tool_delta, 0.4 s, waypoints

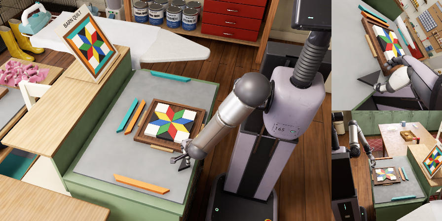R 81 930 656, -1 100 1, -14 -1 99, 53, tips 12 7 105, 20 73 105, 5 72 105, -8 34 55. Base. Camera 1846, 0 71 70, 100 0 0

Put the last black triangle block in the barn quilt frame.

R499496536501499499499t500500500i500500500m500499500r500500500 B500500500
